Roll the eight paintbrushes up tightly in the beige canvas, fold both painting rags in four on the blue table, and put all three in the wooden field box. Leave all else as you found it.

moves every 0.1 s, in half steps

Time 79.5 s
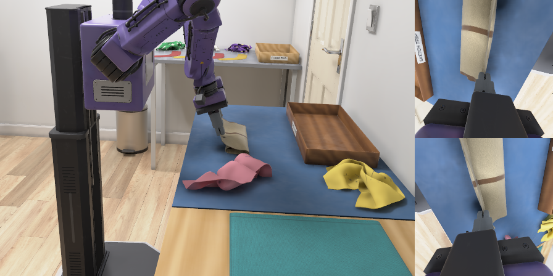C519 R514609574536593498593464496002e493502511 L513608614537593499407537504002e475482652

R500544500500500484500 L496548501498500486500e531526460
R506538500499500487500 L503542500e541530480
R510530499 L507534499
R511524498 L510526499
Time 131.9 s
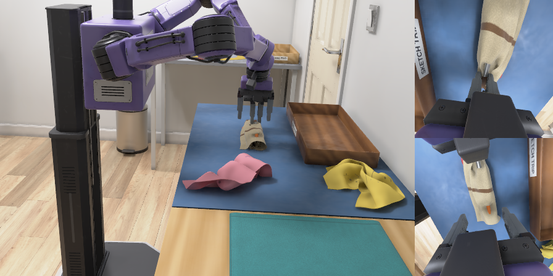C519 R540598586502599512599500489080e504526505 L545613622500600500400500507015e500506669

L498500501500500500497
hold
hold
L500500500500500500497
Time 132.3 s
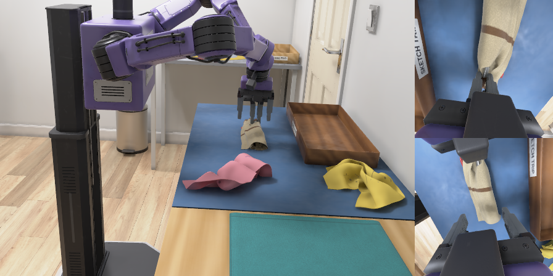C519 R540598586502599512599500489080e504526505 L545613622500600500400500507010e500506670

hold
L500500500500500500497
hold
hold
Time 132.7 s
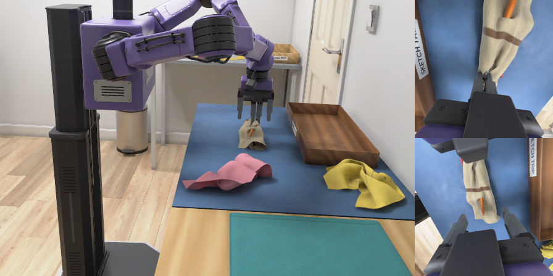C519 R540598586502599512599500489080e504526505 L545613622500600500400500508008e500506670

hold
hold
hold
hold
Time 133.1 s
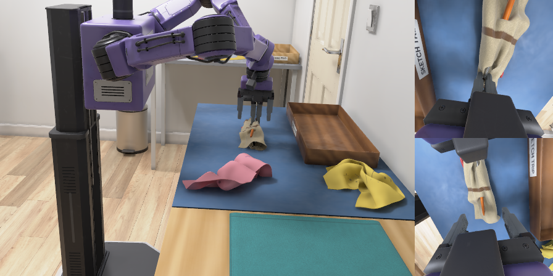C519 R540598586502599512599500489080e504526505 L545613622500600500400500508008e500506670

hold
hold
hold
L500500503
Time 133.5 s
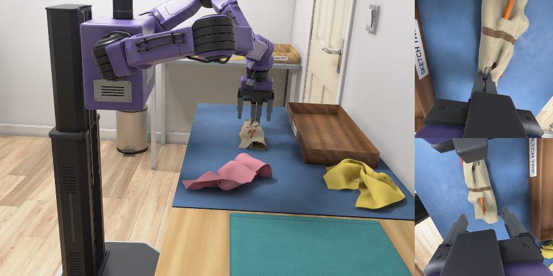C519 R540598586502599512599500489080e504526505 L545613622500600500400500508008e500506670

L501500507e501502510
L502500514
L501500520
L503500524
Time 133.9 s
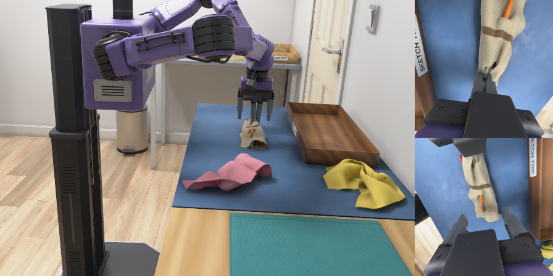C519 R540598586502599512599500489080e504526505 L545613624500600500400500508008e500506672

L503500524
L501500526
L501500526
L502500527
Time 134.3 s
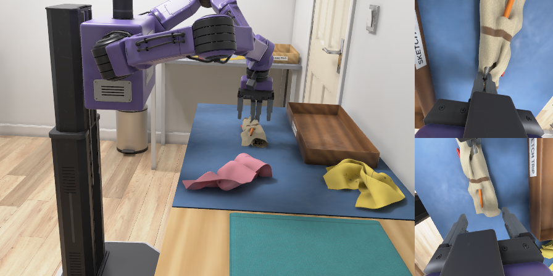C519 R540598586502599512599500489080e504526505 L546613628500600500400500508008e499506675

L502500527
L504500526
L503500524
L501500520
